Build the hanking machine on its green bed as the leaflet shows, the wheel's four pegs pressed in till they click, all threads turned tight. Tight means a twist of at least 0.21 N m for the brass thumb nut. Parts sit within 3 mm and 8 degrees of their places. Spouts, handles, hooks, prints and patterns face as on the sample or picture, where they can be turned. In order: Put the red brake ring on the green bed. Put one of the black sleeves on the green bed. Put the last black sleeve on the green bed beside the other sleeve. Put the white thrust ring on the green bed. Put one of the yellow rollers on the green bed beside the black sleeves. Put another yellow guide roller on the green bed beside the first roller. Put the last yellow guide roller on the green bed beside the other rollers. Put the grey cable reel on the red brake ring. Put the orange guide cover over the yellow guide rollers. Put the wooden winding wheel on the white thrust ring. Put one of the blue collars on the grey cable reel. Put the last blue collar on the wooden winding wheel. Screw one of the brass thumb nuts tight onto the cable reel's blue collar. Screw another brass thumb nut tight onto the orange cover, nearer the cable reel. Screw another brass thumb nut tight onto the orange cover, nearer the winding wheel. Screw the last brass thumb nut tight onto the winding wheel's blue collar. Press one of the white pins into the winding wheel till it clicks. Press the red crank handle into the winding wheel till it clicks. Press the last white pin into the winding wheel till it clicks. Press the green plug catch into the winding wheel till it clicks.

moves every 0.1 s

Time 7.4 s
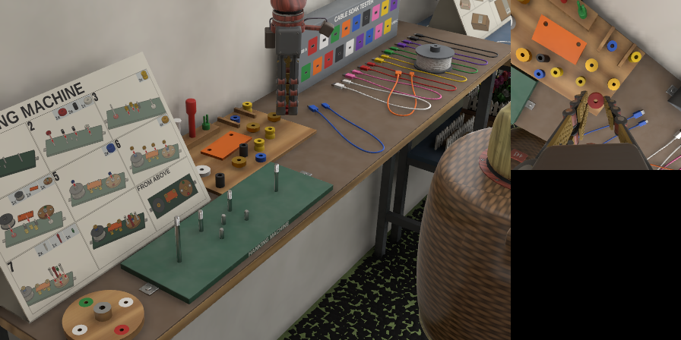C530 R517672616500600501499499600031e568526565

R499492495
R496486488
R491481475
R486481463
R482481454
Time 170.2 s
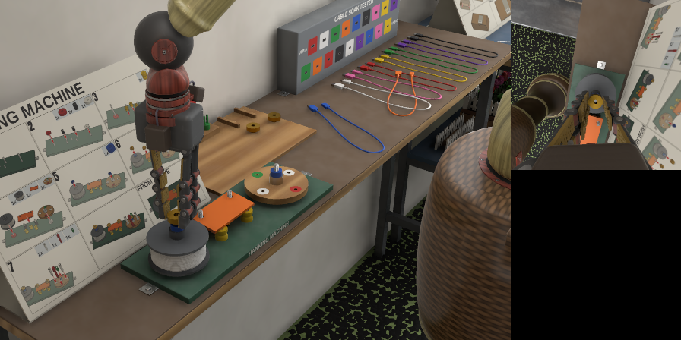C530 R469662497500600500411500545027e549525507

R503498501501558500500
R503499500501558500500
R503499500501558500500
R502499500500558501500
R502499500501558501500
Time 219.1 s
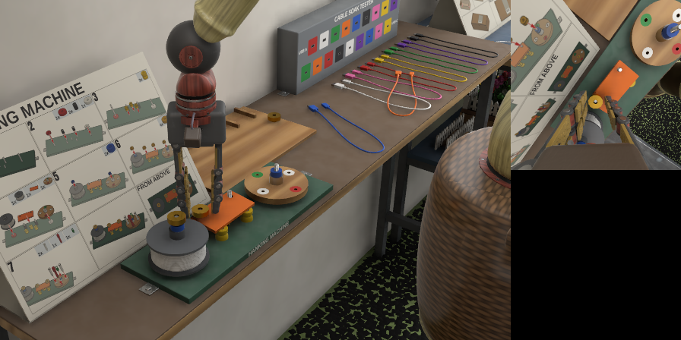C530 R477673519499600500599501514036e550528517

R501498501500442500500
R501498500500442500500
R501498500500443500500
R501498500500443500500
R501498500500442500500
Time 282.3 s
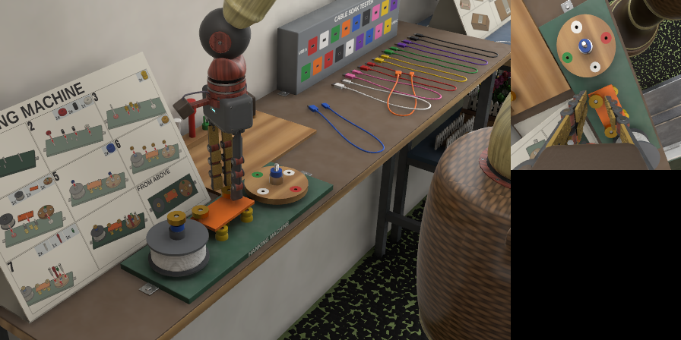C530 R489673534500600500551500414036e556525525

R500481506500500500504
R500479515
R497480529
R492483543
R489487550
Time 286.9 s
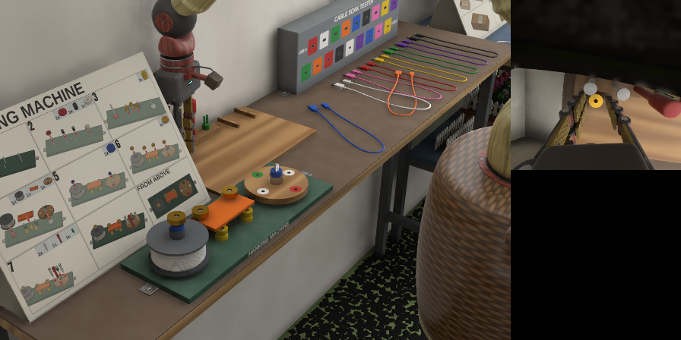C530 R463681581500600501541500591037e538545549

hold
hold
hold
hold
hold
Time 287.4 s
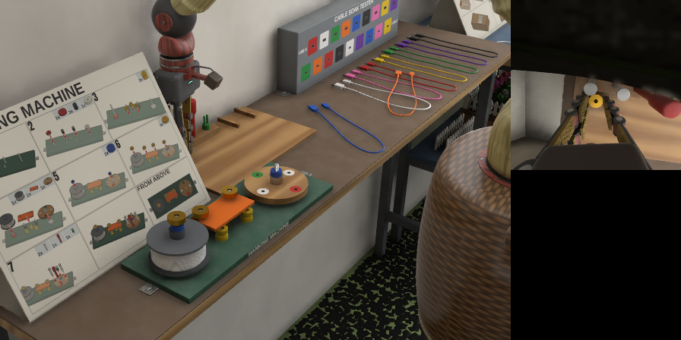C530 R463681581500600501541500591027e538545549

hold
R502497500
R502492500
R501485500
R501477500
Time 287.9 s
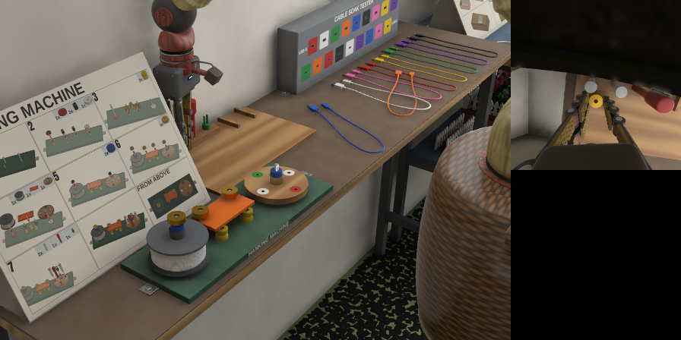C530 R463678581499600501541500591027e539544549

R501474500
R501477501
R501484501
R501492500
R501496500
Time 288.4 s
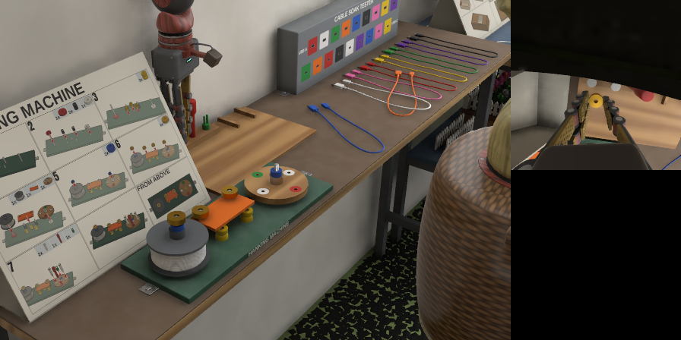C530 R463670581500600501541500591027e542539548

hold
hold
R501489500
R502481500
R503473499
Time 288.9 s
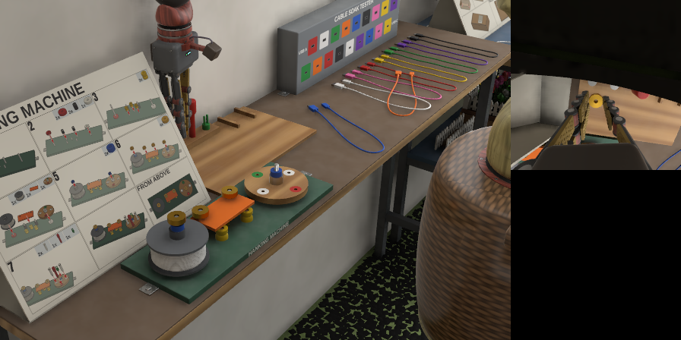C530 R463666581499600501541500591027e543537547

R507474497500498500500
R516475490500492500500
R527479481500484500500
R536483474499474500500
R541486471499466500500
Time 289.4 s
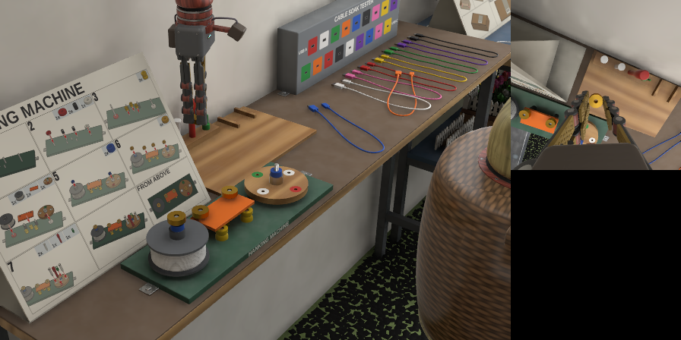C530 R475656573498600501514500599027e554526541

R542489470499462499500
R543492470500461499500
R542493470500461499500
R543494470499461499500
R540494472499464499500
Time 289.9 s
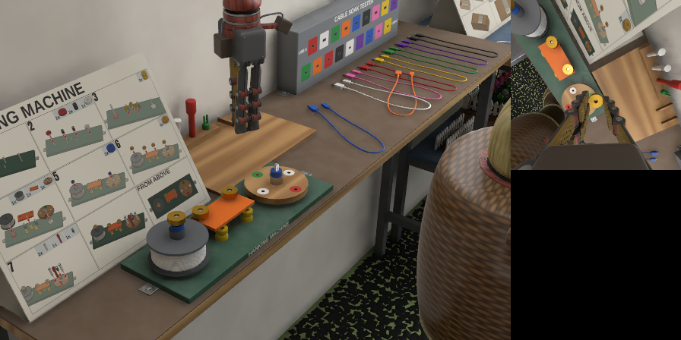C530 R497652557499600500447499585027e570515532

R538496474499470499500
R530499479500480499500
R523503484500490499500
R513507492
R505508497499500500500
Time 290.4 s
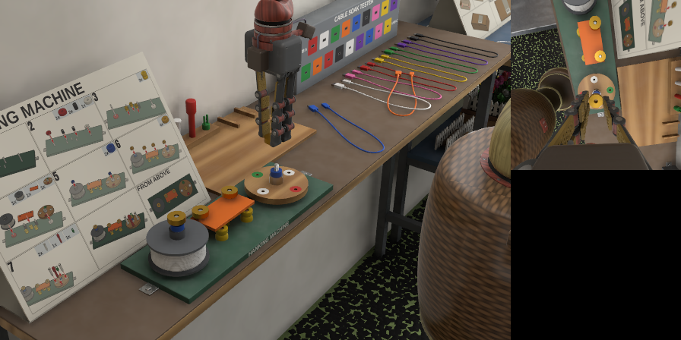C530 R508654548500600500428500569027e579511527

R501505500
hold
R502498501
hold
hold
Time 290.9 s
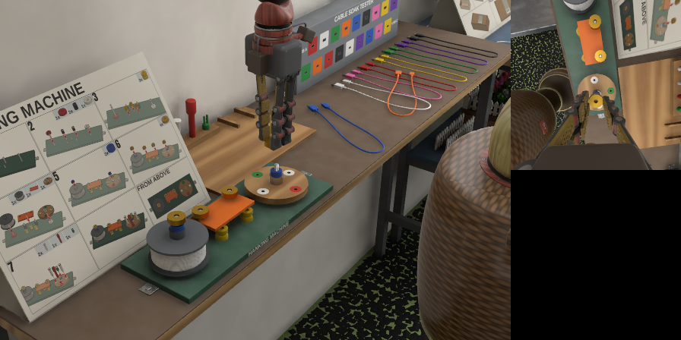C530 R508656549500600500428500570027e578512527

hold
R502504502
R504509504
R506515506
R507518506
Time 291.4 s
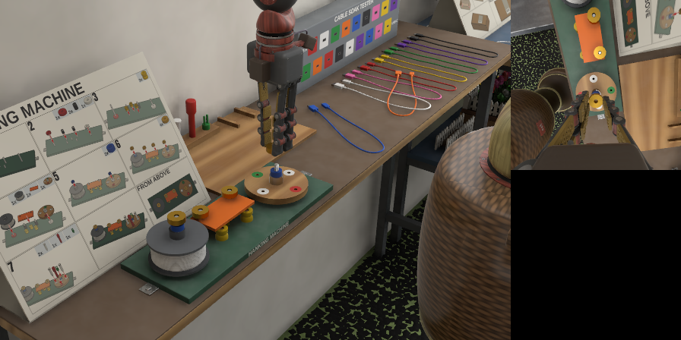C530 R509661550500600500428500570027e576513529

R506517504
R504513502
R502509501
R502508500
R501506500
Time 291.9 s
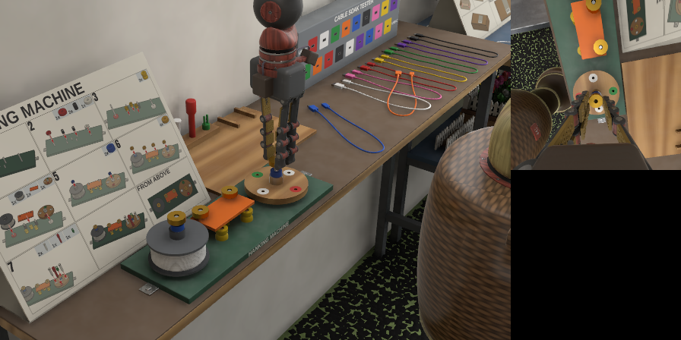C530 R510668551500600500428500570027e572517530

R501504500
R501502500
hold
hold
R501501500500522500500
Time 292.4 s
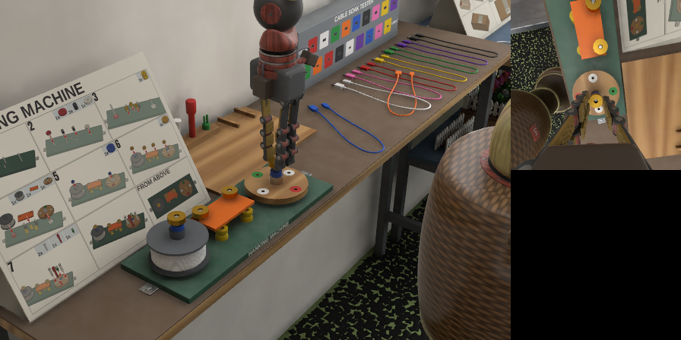C530 R510668551500600500430500571027e571517531

R501500500500545500500
R501500501500557500500
R501500501500558500500
R501500501500558500500
R501500501500558500500
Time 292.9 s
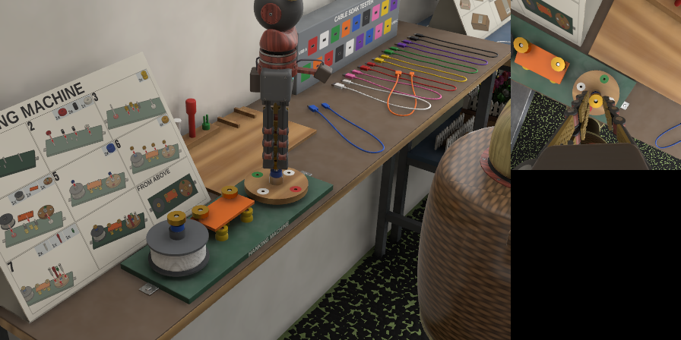C530 R510668551499600500521500598027e572517531

R501500501500558500500
R501500501500558500500
R501500501500558499500
R502500501500558499500
R502500501500558500500
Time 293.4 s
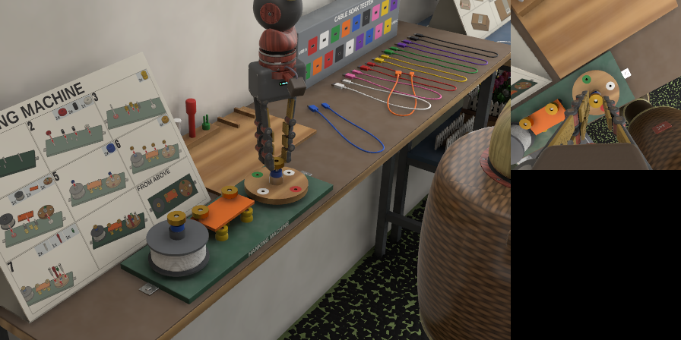C530 R510668551500600500594500534027e571517531

R502500501500558500500
R502500501500558500500
R502500501500558499500
R502500501500558499500
R502500501501558499500
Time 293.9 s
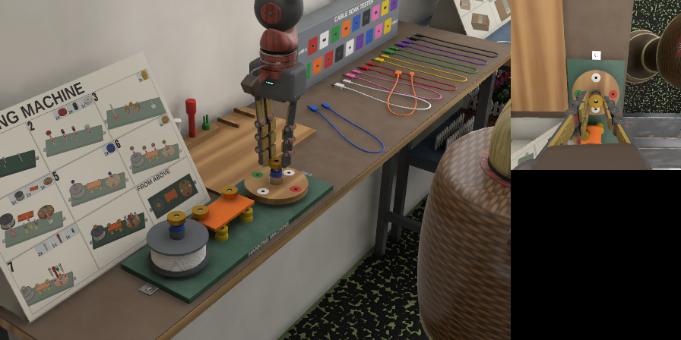C530 R510668551499600499578500437027e571517531

R502500501501558499500
R502500500500558499500
R502500500500558500500
R502500500500554500510
R502500500500535499509
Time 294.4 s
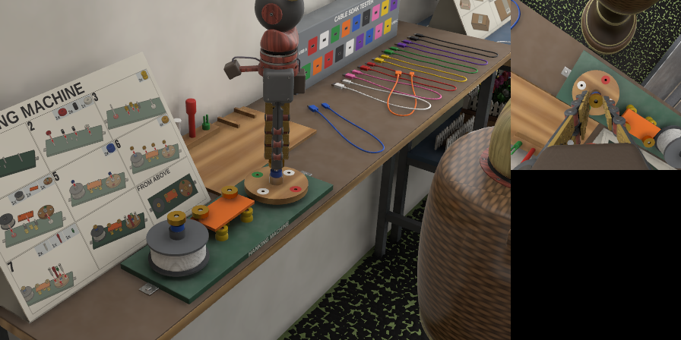C530 R510668551499600500492500400027e572517531

hold
R502499500500503500500
hold
hold
hold
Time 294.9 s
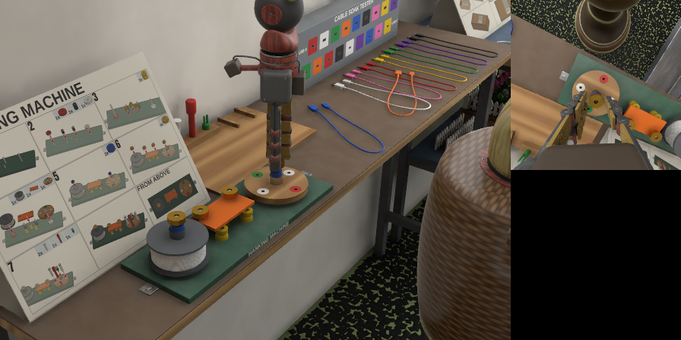C530 R510668551499600500486500401036e571517531

hold
hold
R502498501500477500500
R502498501500455500500
R501498501500444500500
R501499500500443501500
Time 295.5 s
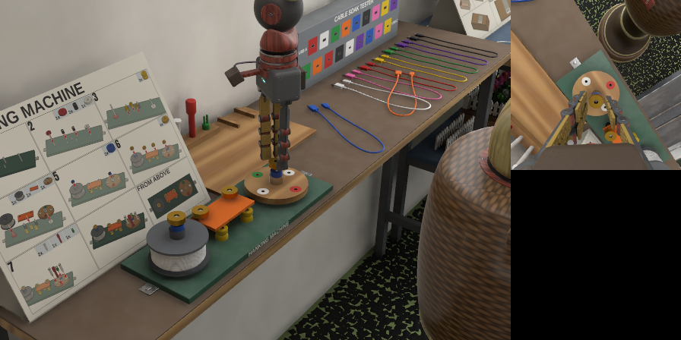C530 R510668551500600500545500411036e571517531

R501499500500442501500
R502498501500442500500
R501498501500442500500
R501498500499443500500
R501499500499443500500
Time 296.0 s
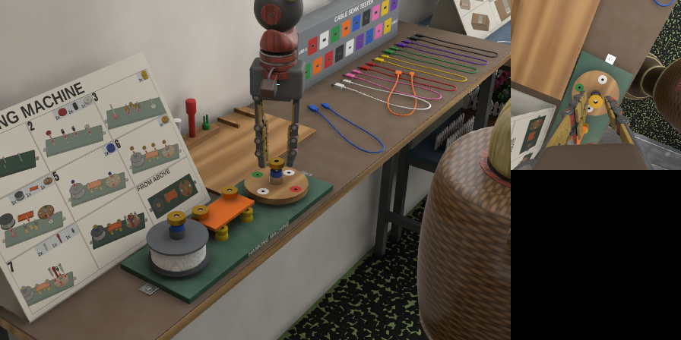C530 R510668551500600500600500493036e571517531

R501498501500442501500
R501499500500442501500
R501498500500442500500
R501499500500442500500
R501498500500443500500
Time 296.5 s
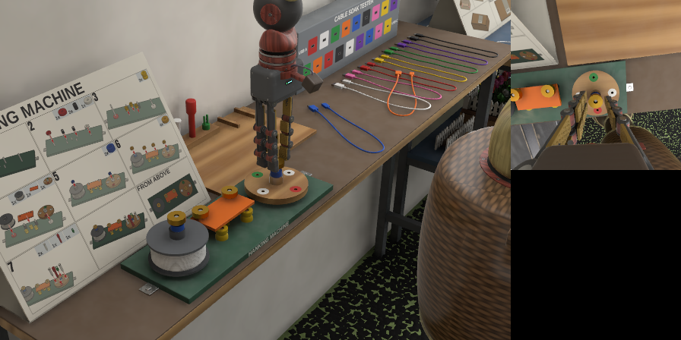C530 R510668551500600500557500582036e571517531

R501499500499443501500
R501498500499442501500
R502498500500442501500
R501498500501443500500
R501499500500443500500
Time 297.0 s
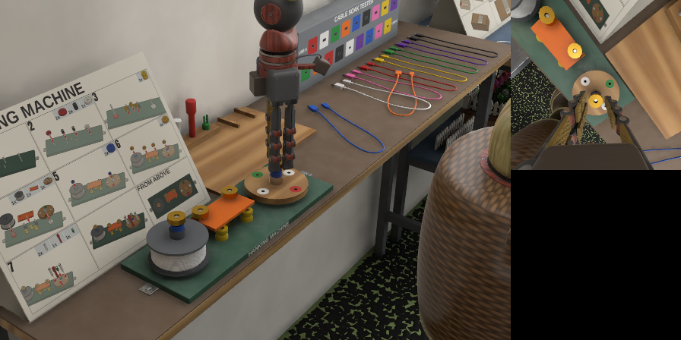C530 R510668551500600500460500591036e572517531

R501499500500442500500
R502498500500442501500
R502498500500442501500
R502498500500443501500
R502499500500443500500
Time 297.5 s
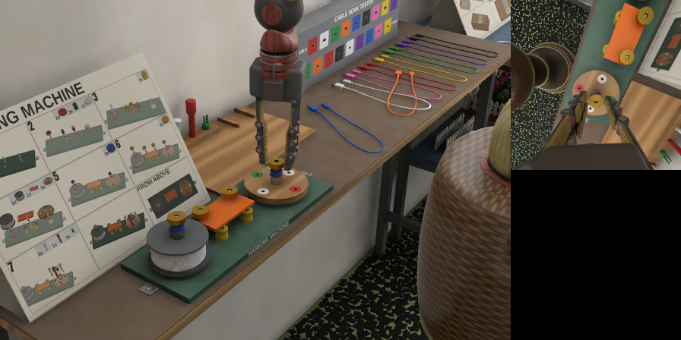C530 R510668551499600500401499513036e572517531

R502499500500442500500
R501499500500442500500
R501498500499442501500
R502498500499446501500
R502498501500466500500
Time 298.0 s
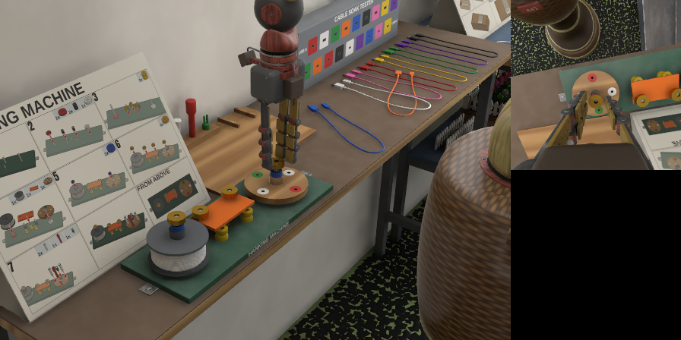C530 R510668551499600500435499424036e572517531

R502498501500486500500
hold
R501499500500500500464
hold
hold
